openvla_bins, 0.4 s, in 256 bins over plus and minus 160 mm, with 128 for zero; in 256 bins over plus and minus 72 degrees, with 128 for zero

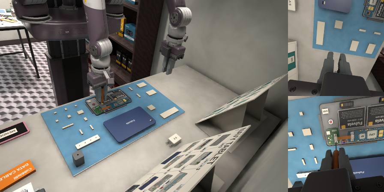R -184 4 747, -14 78 60, 72 -34 61, 16. L 103 -114 773, -14 78 60, -64 -54 55, 14. Base. Camera 578, 14 -79 -60

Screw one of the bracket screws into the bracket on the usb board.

128 129 129 128 128 128 24 128 128 128 128 128 128 38 128 128 128
